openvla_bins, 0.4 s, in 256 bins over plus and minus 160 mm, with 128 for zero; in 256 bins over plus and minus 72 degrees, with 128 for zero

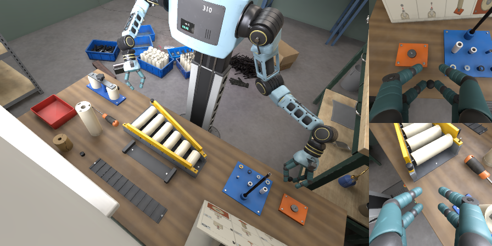R -260 -197 1007, 17 94 29, -93 24 -26, 30, tips 19 -23 131, 19 23 131, -19 23 131, -19 -23 131. L 438 233 762, -35 87 35, -84 -46 28, 30, tips 19 23 131, 19 -23 131, -19 -14 130, -19 14 131. Base. Camera 1555, 7 -60 -80

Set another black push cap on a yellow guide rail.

68 103 151 122 144 147 68 128 128 128 128 128 128 128 128 128 128 128 128 75 96 135 125 145 151 67 128 128 128 128 128 128 128 128 128 128 128 128 128 128 128
